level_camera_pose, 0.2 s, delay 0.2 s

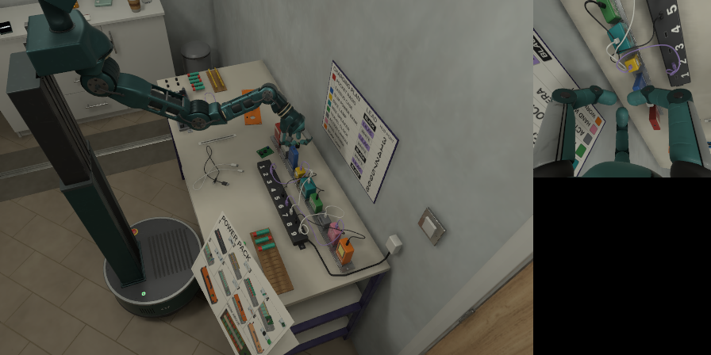R 137 1056 1058, 29 96 4, -77 21 61, 18, tips 0 -18 137, 15 9 136, -15 9 136. Base. Camera 1298, 1 77 64, 100 -1 0
R534764514529596504423521561018t500500500i500500500m500500500 B500500500

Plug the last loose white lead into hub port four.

R532767516529595509430514570013t500503498i496498498m504498498
